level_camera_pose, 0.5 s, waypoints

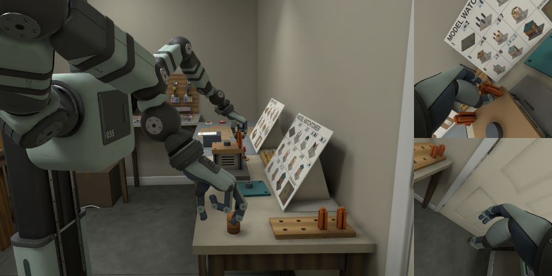R 13 264 528, -1 100 1, 98 1 -22, 44, tips 13 11 105, 20 68 106, 5 68 105, -8 34 56. L 135 296 1343, 0 100 -2, -100 0 2, 9, tips 13 -23 104, 13 -53 105, 5 -37 59, -8 -34 53. Base. Camera 1267, -1 22 98, 100 4 0
R503566382499600501598501478044t500500500i500500500m500500500r500500500 L534574586500600498400500502009t500500500i500500500m500500500r500500500 B500500500

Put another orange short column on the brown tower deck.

R503566382499600501598501478045 L534577586500600498400500502000t500497499i500502499
